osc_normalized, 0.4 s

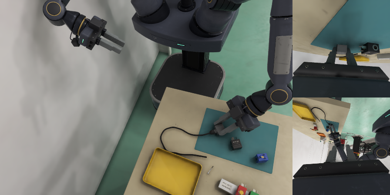R 456 -30 1098, -12 85 -52, -94 -27 -23, 28. L 505 355 871, 50 -52 -69, 73 69 0, 28. Camera 828 384 1648, -36 -37 -86, -46 87 -18

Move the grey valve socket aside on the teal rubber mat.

[0.023, 0.166, -0.097, -0.060, 0.022, 0.038, 0.49, -0.044, -0.042, 0.132, 0.000, -0.004, -0.041, 1.00]
